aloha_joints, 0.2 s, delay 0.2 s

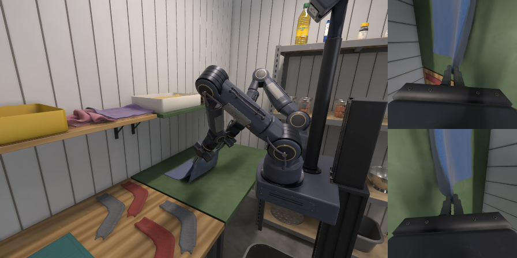R joints -3 45 16 123 -119 40 32, 478 -103 146, 56 -1 -83, 83 -2 56, 6. L joints 14 44 25 125 -125 40 21, 485 148 145, 56 -2 -83, -83 3 -56, 6. Torso joints 589. Base. Camera -36 909 585, 55 -79 -27, -82 -58 1
[0.248, 0.765, 0.434, 2.175, -2.177, 0.690, 0.367, 0.05, -0.051, 0.792, 0.273, 2.153, -2.082, 0.704, 0.553, 0.05, 0.589, 0.000, 0.000, 0.000]

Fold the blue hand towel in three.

[0.268, 0.811, 0.428, 2.263, -2.219, 0.736, 0.435, 0.07, -0.038, 0.848, 0.287, 2.239, -2.135, 0.749, 0.651, 0.07, 0.589, 0.000, 0.000, 0.000]
